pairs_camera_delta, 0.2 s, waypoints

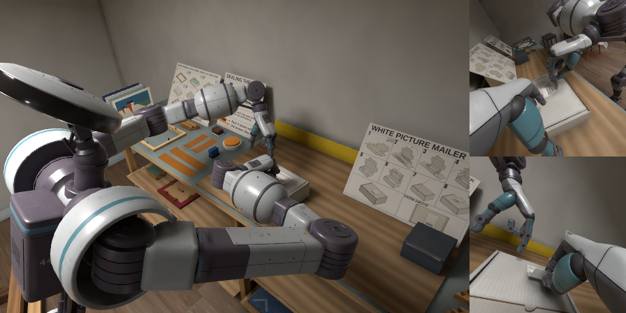R 145 80 1299, 48 48 73, 74 -67 -5, 0, tips 21 52 152, 25 67 154, 9 55 79. L 112 -24 1420, -14 84 52, -64 -48 60, 68, tips 21 2 153, 21 -118 155, 9 -55 93. Base. Camera 938, -9 -82 -57

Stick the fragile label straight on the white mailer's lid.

R: position x=-2 y=+8 z=+4 rotation rx=-0.1 ry=+0.0 rz=+0.0 thumb thumb_x=+1 thumb_y=+9 thumb_z=-3 index index_x=+2 index_y=-10 index_z=-4 middle middle_x=+0 middle_y=-1 middle_z=+0 | L: position x=-1 y=+0 z=+0 grip=-1 thumb thumb_x=+0 thumb_y=+0 thumb_z=+0 index index_x=+0 index_y=+0 index_z=+0 middle middle_x=+0 middle_y=+0 middle_z=+0 | base forward=+0 left=+0 turn_left=+0.0
